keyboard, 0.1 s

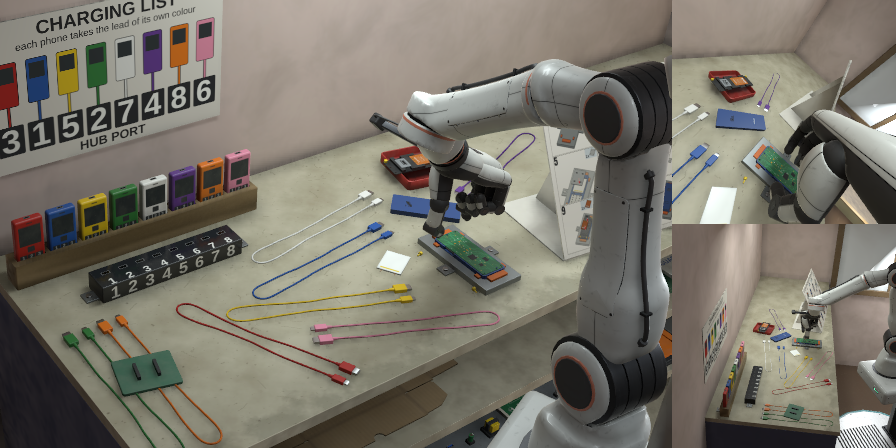R 287 1063 1565, 0 100 0, 69 0 73, 35, tips 22 27 164, 22 106 165, 9 62 105, -14 57 94, -30 56 84. Camera 1139, 5 57 82, 100 -8 0

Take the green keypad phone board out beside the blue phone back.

> d7 f2 w1 e3 x1
